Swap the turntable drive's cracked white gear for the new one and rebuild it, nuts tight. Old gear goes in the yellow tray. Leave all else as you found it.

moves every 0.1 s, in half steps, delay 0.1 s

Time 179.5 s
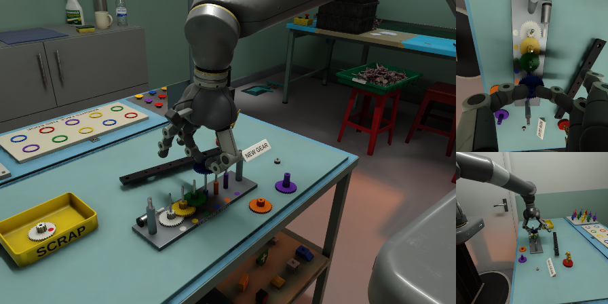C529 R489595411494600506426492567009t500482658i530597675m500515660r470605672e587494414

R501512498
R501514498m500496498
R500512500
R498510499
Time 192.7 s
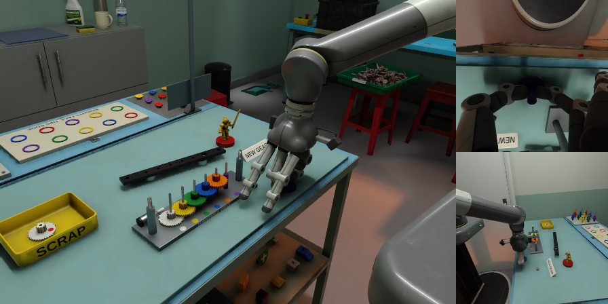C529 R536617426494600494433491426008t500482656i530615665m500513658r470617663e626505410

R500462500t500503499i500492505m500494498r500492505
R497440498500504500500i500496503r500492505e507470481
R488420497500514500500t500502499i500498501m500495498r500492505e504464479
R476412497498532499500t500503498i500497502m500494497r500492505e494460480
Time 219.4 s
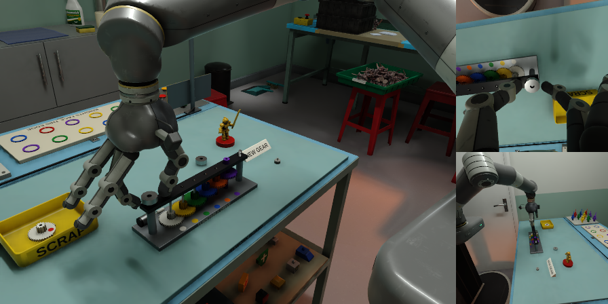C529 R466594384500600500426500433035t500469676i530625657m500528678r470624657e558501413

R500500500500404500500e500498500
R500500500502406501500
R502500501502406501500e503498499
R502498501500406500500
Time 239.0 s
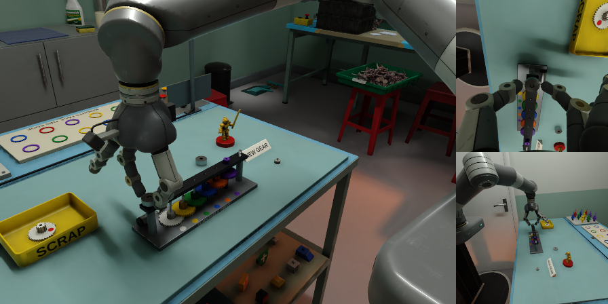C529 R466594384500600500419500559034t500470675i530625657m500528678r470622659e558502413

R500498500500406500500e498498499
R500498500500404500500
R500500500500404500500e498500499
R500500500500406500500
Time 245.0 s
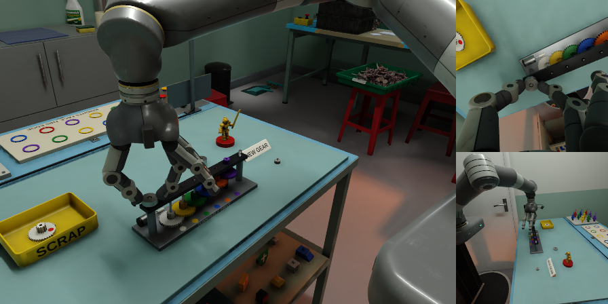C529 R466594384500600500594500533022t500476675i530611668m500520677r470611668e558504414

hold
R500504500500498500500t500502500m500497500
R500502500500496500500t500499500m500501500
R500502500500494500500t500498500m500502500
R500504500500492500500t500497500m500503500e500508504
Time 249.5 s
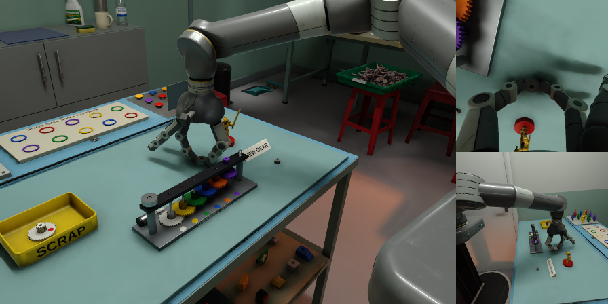C529 R485614452499600500407499538026t500474676i530625657m500523678r470624657e576518423

Rt500503499i500499501m500494498r500497503
Rt500506498i500495504m500490496r500493506
Rt500508497i500492507m500488495r500493506
Ri500492506m500489496r500492506
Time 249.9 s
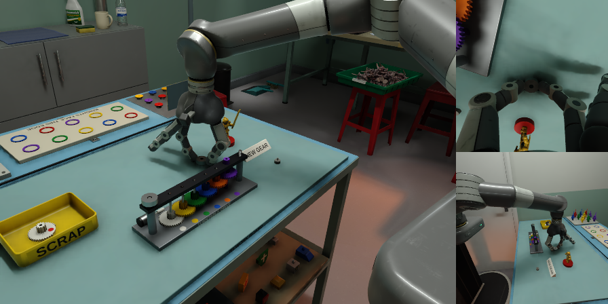C529 R485614452499600500407499538023t500474676i530621660m500521678r470621660e576518423

Rt500508497i500492506r500492506
Ri500492506m500489497r500492506
R500498500t500508498i500492505r500492505
R500490500i500492505r500492505
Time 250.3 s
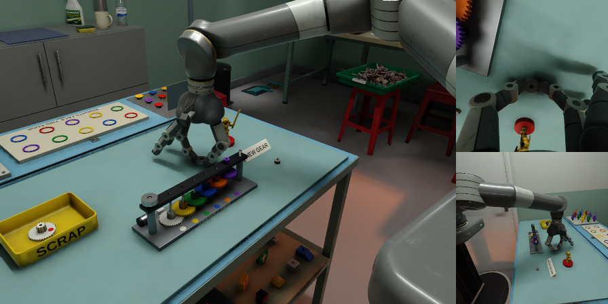C529 R485614452499600500407499538023t500475675i530612667m500521678r470612667e576518423

R500478500500498500500i500493505m500488496r500492505
R505452496500484500500i500492505r500492505
R511426490500466500500i500495503r500492505
R517410484500444500500i500501499r500494503e527448484
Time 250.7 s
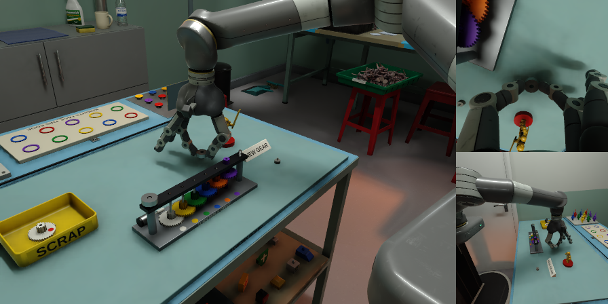C529 R485606452499600500404499529023t500475676i530602674m500521678r470602673e577515422

R523412479500424500500i500501499e531452484
R525436478500414500500i500499500e533460485
R526462476498412499500r500498501e529470487
R526484476499412497500i500497502r500497501e524482491
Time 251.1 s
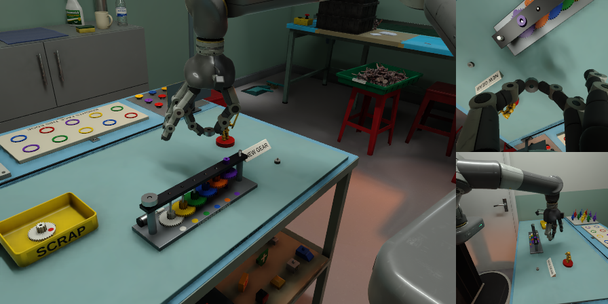C529 R490590447499600500404499472023t500475676i530601674m500521678r470597675e584504419

R526496476501410498500i500496502e525488494
R525500475500410500500e526490495
R526500476500412500500i500499500e525490494
R526500476501412498500i500499500e525492494
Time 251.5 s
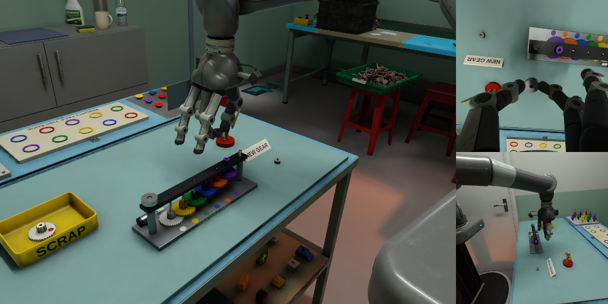C529 R496589442499600500443499418023t500475676i530597676m500521678r470594676e590501417

R525500475501410498500e525492494
R525500475498410499500i500497501e525492494
R528500475498412499500e526492493
R526500476500412500500e528492494
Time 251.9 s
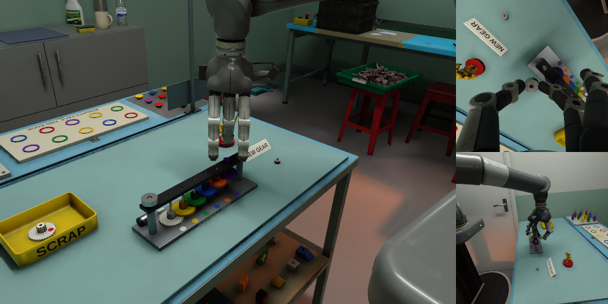C529 R502589437500600500508500400023t500475676i530596676m500521678r470594676e596499416

R525498478500414500500e526492493
R522498480500424500500e521494492
R518500483500438500500e518496494
R512504489500462500500
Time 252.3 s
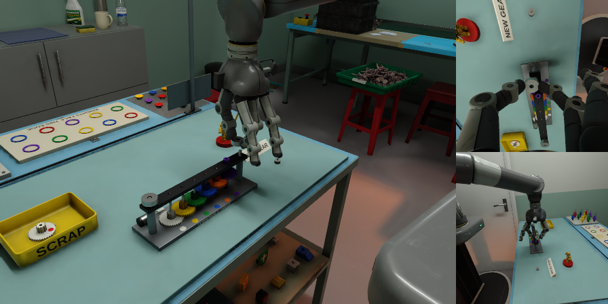C529 R507589432500600500564500423023t500475676i530595676m500521678r470594676e602497414

R505506496500486500500
R500506500
hold
hold
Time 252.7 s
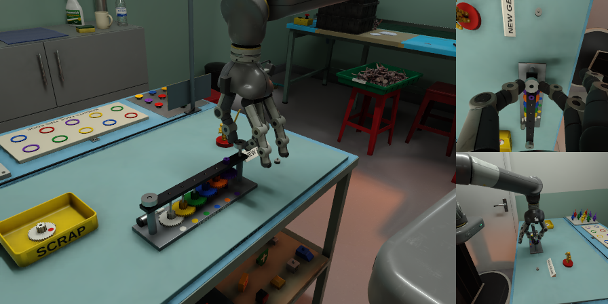C529 R508590431499600500573500431023t500475676i530595676m500521678r470594676e603497414

hold
R501500498
R502502497
R504504498500498500500
R502508501
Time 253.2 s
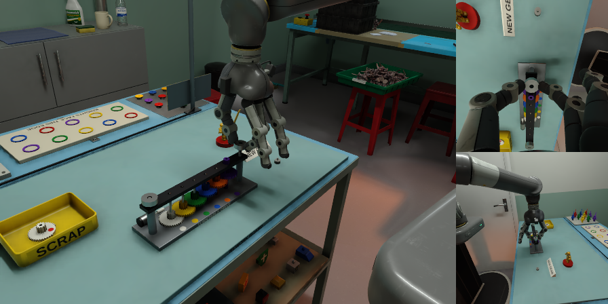C529 R509591430500600500573500431023t500475676i530595676m500521678r470594676e603497414

R500510500
R498508499
R500508500
R500510500
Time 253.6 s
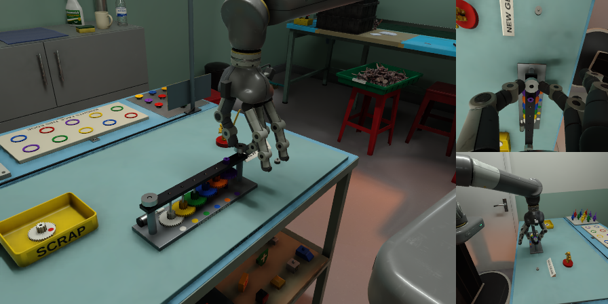C529 R508592431499600500573500432023t500475676i530595676m500521678r470594676e603498414

R500508500
hold
hold
R500500500500542500500e499504502
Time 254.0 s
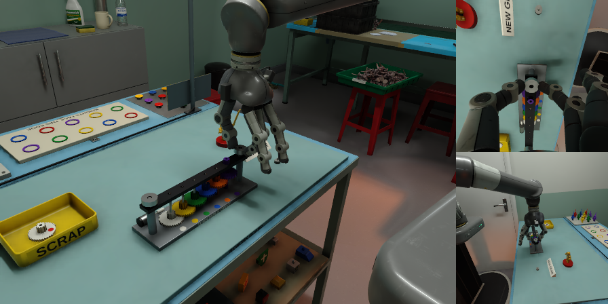C529 R509594431500600500573500432023t500475676i530595676m500521678r470594676e603499415

R500500500500584500500
R500500500500596500500e499502502
R500500500500596500500
R500500500500598500500e499504502
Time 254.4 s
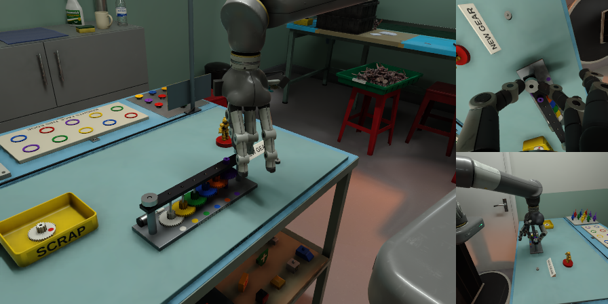C529 R508594431500600500523500403023t500475676i530595676m500521678r470594676e603499415

R500500500500598500500
R499500502500598500500e499504502
R499500502500598500500
R499500502500596500500e501504503
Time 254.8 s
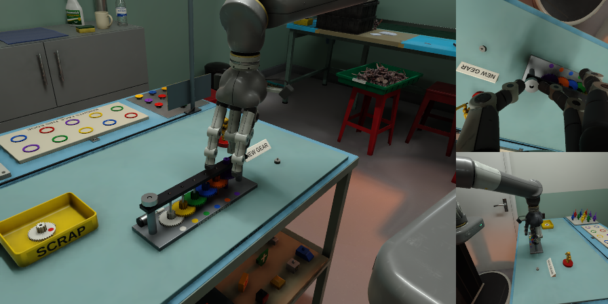C529 R508594431500600500451500413023t500475676i530595676m500521678r470594676e603499415

R501500503500596500500
R501502503499598502500
R502500501499598502500e502504501
R502500501500598500500
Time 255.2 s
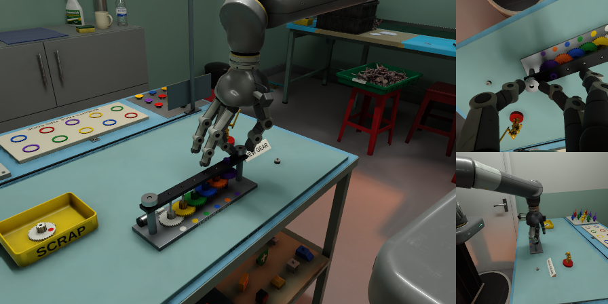C529 R508594431500600500405500469023t500475676i530595676m500521678r470594676e603499415

R501502503500598500500e502504501
R502500501500598500500
R502500501500598500500e502504501
R502500501500596500500
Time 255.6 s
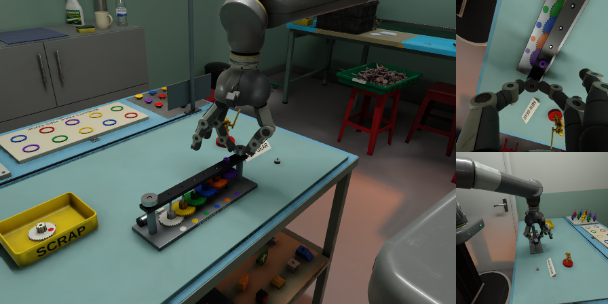C529 R508594431500600500409500542023t500476676i530595676m500522678r470594676e603500415

R502500501500596500500e503504502
R502500501500598500500
R503500502500598500500e503504502
R502500501500596500500
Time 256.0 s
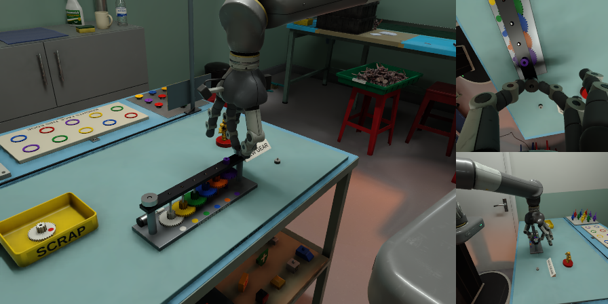C529 R508594431500600500462500593023t500475676i530595676m500521678r470594676e603500416

R502500501500596500500e506506501
R503500499500598500500
R503500499500598500500
R503500499500598500500e503504502
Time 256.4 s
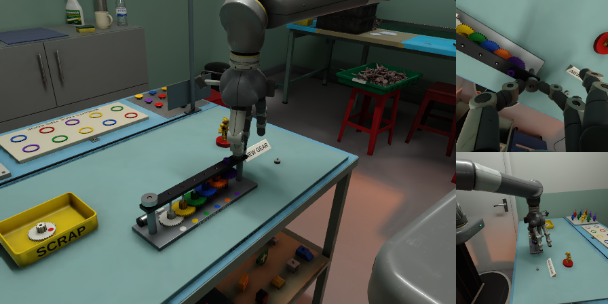C529 R508594431500600500535500594023t500475676i530595676m500521678r470594676e603501416

R503500499500596500500
R503502499500596500500e505508503
R501500498500598500500
R501500498500594500500t500505498m500493498e503506502
